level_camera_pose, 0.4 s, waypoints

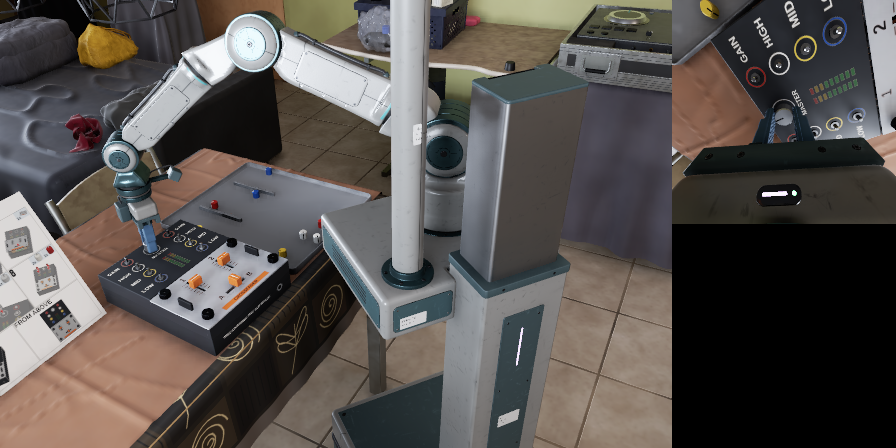R -451 745 1070, -1 100 0, 56 1 -83, 25. Base. Camera 842, -3 56 83, 100 6 0
R387686518499600500556501417025 B500500500

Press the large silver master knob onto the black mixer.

R387690518500600501555501416000
